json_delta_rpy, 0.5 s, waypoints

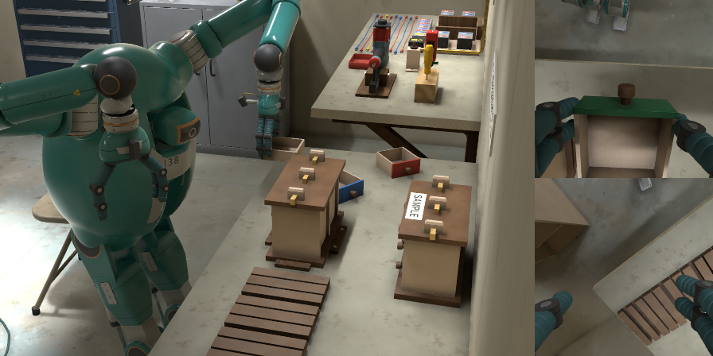R 352 -463 285, 1 0 -100, 42 91 0, 98, tips 0 -58 146, 12 56 147, -12 57 147. L 311 185 136, 0 0 -100, -18 98 0, 82, tips 0 51 146, 12 -48 147, -12 -48 147. Base. Camera 1092 -1368 885, -41 80 -44, 90 45 -2

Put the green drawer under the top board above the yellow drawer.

{"right": {"position": {"x": 0.0, "y": 0.0, "z": -0.1}, "rotation": {"roll": 0.1, "pitch": 0.0, "yaw": 0.0}, "thumb": {"thumb_x": 0.0, "thumb_y": -0.1, "thumb_z": 0.0}, "index": {"index_x": 0.0, "index_y": -0.1, "index_z": -0.1}, "middle": {"middle_x": 0.0, "middle_y": 0.1, "middle_z": -0.1}}, "left": {"position": {"x": 10.0, "y": -132.0, "z": 19.1}, "rotation": {"roll": -0.3, "pitch": 0.0, "yaw": -0.2}, "grip": 0.54, "thumb": {"thumb_x": 0.0, "thumb_y": -33.0, "thumb_z": -4.8}, "index": {"index_x": 0.0, "index_y": 27.2, "index_z": -3.1}, "middle": {"middle_x": 0.0, "middle_y": 26.8, "middle_z": -3.0}}, "base": {"forward": 0.0, "left": 0.1, "turn_left": 0.0}}
